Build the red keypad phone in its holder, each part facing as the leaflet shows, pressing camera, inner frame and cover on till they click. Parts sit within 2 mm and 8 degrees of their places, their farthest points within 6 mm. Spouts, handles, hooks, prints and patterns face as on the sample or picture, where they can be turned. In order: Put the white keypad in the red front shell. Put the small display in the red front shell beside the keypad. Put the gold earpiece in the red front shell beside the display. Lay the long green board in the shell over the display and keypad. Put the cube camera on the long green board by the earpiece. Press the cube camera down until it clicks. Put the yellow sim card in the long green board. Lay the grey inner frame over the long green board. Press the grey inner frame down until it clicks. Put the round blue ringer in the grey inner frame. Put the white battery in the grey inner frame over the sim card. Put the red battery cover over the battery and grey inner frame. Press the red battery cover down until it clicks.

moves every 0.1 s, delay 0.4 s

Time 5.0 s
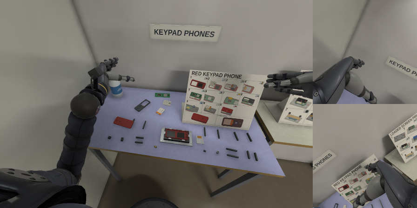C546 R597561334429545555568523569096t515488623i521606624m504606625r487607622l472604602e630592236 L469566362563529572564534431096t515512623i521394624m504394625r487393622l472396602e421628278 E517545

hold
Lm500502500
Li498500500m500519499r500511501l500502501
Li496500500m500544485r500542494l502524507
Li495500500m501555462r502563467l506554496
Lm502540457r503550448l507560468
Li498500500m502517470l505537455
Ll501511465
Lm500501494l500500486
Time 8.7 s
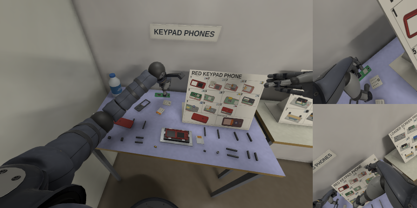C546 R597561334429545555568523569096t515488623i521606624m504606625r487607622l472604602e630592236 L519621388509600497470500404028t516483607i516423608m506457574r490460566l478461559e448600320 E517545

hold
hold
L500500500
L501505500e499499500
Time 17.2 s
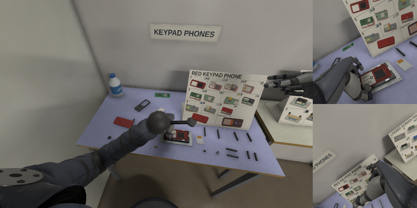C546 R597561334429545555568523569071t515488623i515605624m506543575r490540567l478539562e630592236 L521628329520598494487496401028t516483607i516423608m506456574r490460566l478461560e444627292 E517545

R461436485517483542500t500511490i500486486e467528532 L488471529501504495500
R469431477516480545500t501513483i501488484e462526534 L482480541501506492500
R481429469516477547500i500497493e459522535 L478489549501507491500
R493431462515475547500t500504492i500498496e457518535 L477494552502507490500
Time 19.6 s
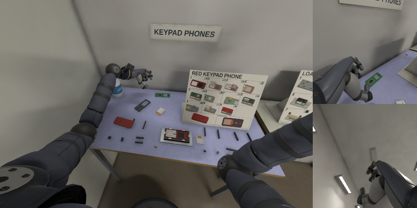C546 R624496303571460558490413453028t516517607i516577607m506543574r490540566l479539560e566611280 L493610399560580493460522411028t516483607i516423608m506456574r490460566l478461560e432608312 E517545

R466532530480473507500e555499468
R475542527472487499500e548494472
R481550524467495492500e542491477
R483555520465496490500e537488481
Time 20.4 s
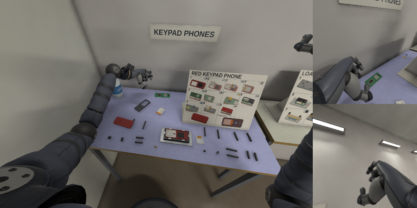C545 R597524335497514599551415513028t516517607i516577607m506543574r490540566l479539560e599614260 L493610400560580493460522411028t516483607i516423608m506456574r490460566l478461560e431608312 E517545

R482556481465490494500
R482554474465490495500
R481550467466489496500e512487496
R480547462466488497500e522479490
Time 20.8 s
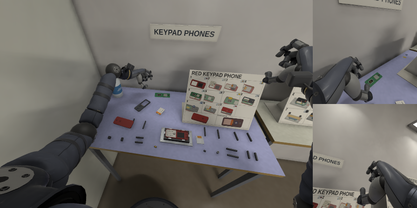C545 R590551337495562578537429559028t516517607i516577607m506543574r490540566l479539560e611609254 L493610400560580493460522411028t516483607i516423608m506456574r490460566l478461560e431608312 E517545

R478550467471490499500e528473482
R474558481478493500500e522481481
R471562497486496501500e503502490
R471559510494498501500
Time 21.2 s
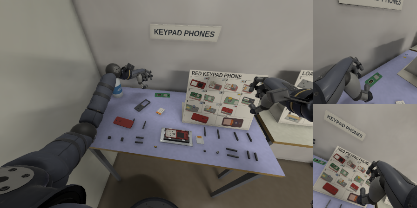C546 R581577324492593536521466592028t516517607i516577607m506543574r490540566l479539560e616604251 L493610399560580493460522411028t516483607i516423608m506456574r490460566l478461560e431608312 E517545

R471556516
R473554517
R476548516e477527499
R480539514e478524499
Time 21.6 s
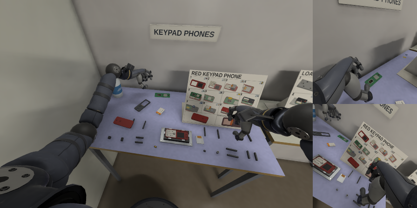C545 R571602314491600502510499599028t516517607i516577607m506543574r490540566l479539560e624598245 L493610400560580493460522411028t516483607i516423608m506456574r490460566l478461560e431608312 E517545

R485529510
R491519506
R495510503
R498503502
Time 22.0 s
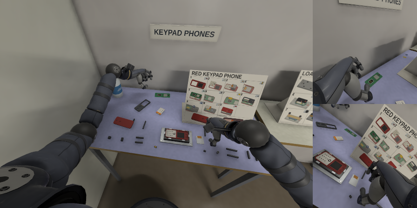C546 R559625320491600500509501600028t516517607i516577607m506543574r490540566l479539560e615610245 L493610399560580493460522411028t516483607i516423608m506456574r490460566l478461560e431608312 E517545

hold
hold
hold
R501505500
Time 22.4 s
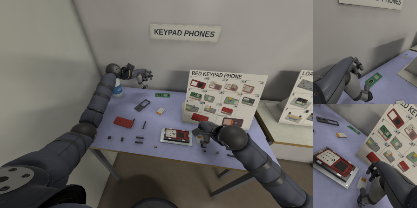C546 R554634324490600501509500600028t516517607i516577607m506543574r490540566l479539560e610615244 L493610399560580493460522411028t516483607i516423608m506456574r490460566l478461560e431608312 E517545

R500511500
R500516500
R500516500
R500512499
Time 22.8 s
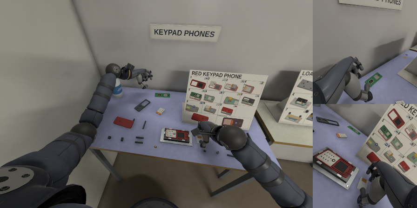C546 R554634324490600501509500600028t516517607i516577607m506543574r490540566l479539560e610615244 L493610399560580493460522411028t516483607i516423608m506456574r490460566l478461560e431608312 E517545

R500507500
R500503500t499500500
hold
Rt501505500i500496500
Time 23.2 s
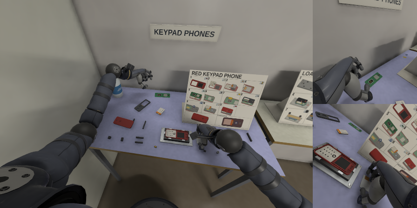C546 R554641324490600501509500600028t516517607i516577607m506543574r490540566l479539560e609616242 L493610399560580493460522411028t516483607i516423608m506456574r490460566l478461560e431608312 E517545

Ri500495500
Rt501505500i500495500
Ri501496500
R500503501t500499500i500499500
Rt500501499i500498499m500500499r500501499l500500499
